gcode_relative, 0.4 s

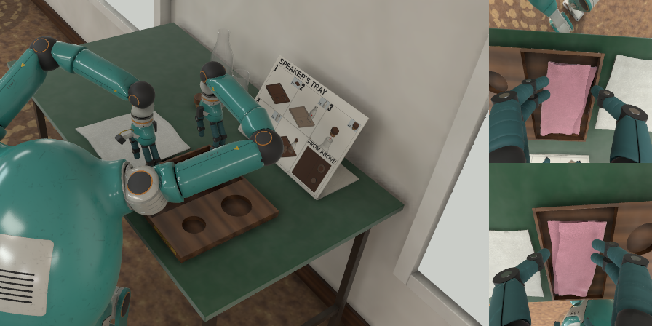R 421 -347 128, 0 0 -100, -72 -69 0, 63, tips 0 -40 145, 12 40 147, -12 39 146. L 272 -181 125, 0 0 -100, 72 70 0, 63, tips 0 41 146, 12 -40 146, -12 -39 146. Base. Camera -954 -539 1208, 77 4 -64, 13 -99 9

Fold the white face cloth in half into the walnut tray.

T1 G91 G1 X43.0 Y50.7 Z-7.4 A0.0 B0.0 C0.0 S63.7
T2 G91 G1 X35.9 Y48.9 Z-7.6 A-0.4 B-0.1 C0.1 S63.9
